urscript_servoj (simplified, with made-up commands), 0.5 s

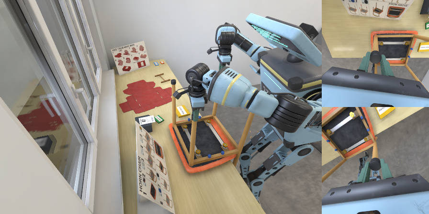R joints 140 48 -92 123 120 -97 77, 342 -193 420, -1 0 -100, -1 -100 0, 29. L joints 133 27 -102 70 111 -99 42, 565 201 420, -1 1 -100, 0 -100 -1, 29. Torso joints 472. Base. Camera 687 784 945, 4 -78 -62, -100 0 -6
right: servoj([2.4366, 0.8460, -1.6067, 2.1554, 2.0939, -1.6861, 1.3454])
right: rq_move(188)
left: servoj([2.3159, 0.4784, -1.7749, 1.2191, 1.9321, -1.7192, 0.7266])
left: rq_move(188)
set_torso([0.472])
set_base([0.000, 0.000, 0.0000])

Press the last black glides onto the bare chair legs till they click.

right: servoj([2.4341, 0.8428, -1.6050, 2.1479, 2.0925, -1.6825, 1.3416])
right: rq_move(153)
left: servoj([2.3110, 0.4670, -1.7747, 1.2039, 1.9339, -1.7215, 0.7233])
left: rq_move(154)
set_torso([0.473])
